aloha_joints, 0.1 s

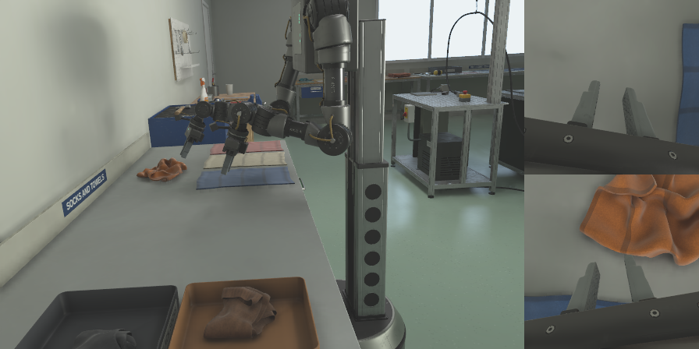R joints 15 -7 1 86 1 -72 -16, 608 -195 920, 48 10 -87, 23 -97 1, 32. L joints -6 6 -20 119 -1 -89 10, 416 164 935, 37 -7 -93, -20 -98 0, 30. Torso joints 940. Base. Camera 339 1625 1321, -3 -96 -27, -100 5 -5
[-0.102, 0.107, -0.349, 2.071, -0.012, -1.560, 0.181, 0.28, 0.263, -0.119, 0.018, 1.507, 0.021, -1.264, -0.271, 0.30, 0.940, 0.000, 0.000, 0.000]

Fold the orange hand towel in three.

[-0.102, 0.107, -0.349, 2.071, -0.012, -1.560, 0.181, 0.28, 0.268, -0.125, 0.022, 1.499, 0.000, -1.257, -0.258, 0.30, 0.940, 0.000, 0.000, 0.000]
